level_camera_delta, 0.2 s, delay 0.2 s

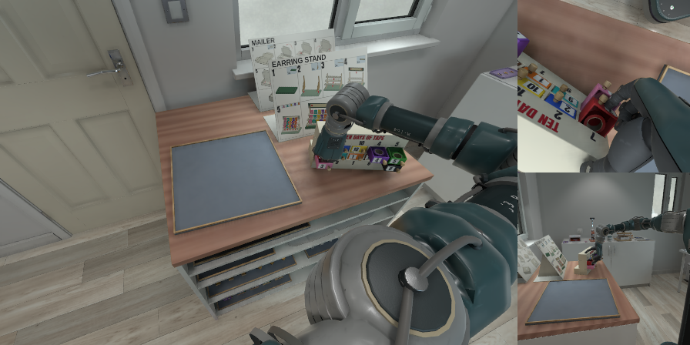R 215 472 548, 4 58 81, -3 81 -58, 52, tips 15 0 124, 14 91 125, 7 44 72, -10 40 64, -21 40 58. Base. Head -50 48. Camera 1422, 0 74 67, 100 0 0

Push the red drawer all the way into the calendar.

R500503505503500499485t500511501i501492501m500500499r500500499l500500500 B500500500
